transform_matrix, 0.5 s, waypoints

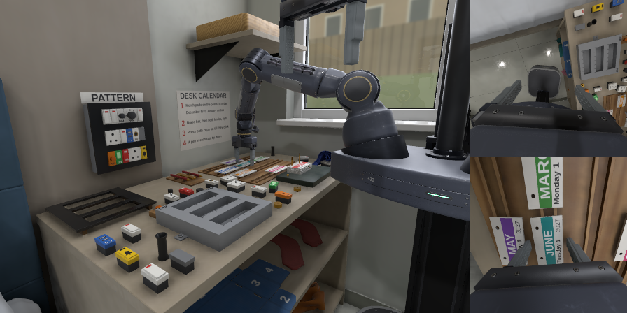R 99 -727 807, 1 0 -100, -33 94 0, 72. L 445 -35 1147, 0 0 -100, 0 -100 0, 110. Base. Camera 777 249 1093, -53 -82 -21, -84 54 -3
right matrix: -0.943 -0.334 0.005 0.099 -0.334 0.943 -0.002 -0.727 -0.004 -0.004 -1.000 0.807; gripper: 0.072
left matrix: 1.000 0.000 -0.002 0.445 0.000 -1.000 0.002 -0.035 -0.002 -0.002 -1.000 1.147; gripper: 0.110
base: 0.000 0.000 0.000

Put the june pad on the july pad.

right matrix: -0.942 -0.334 0.005 0.099 -0.334 0.942 -0.002 -0.726 -0.004 -0.004 -1.000 0.806; gripper: 0.053
left matrix: 1.000 0.000 -0.001 0.445 0.000 -1.000 0.001 -0.034 -0.001 -0.001 -1.000 1.147
